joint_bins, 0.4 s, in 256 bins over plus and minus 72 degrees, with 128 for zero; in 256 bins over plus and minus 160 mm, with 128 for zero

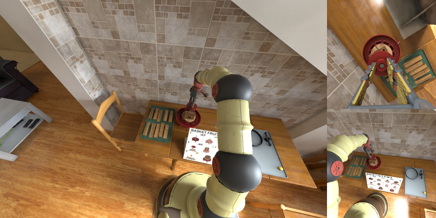R joints -1 27 27 72 0 54 -53, 700 9 1006, 0 0 -100, -81 59 0, 36. Torso joints 265. Base. Camera 54 199 1749, 61 6 -79, 9 -100 0

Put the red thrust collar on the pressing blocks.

128 132 131 128 128 120 128 54 128 128 128 128
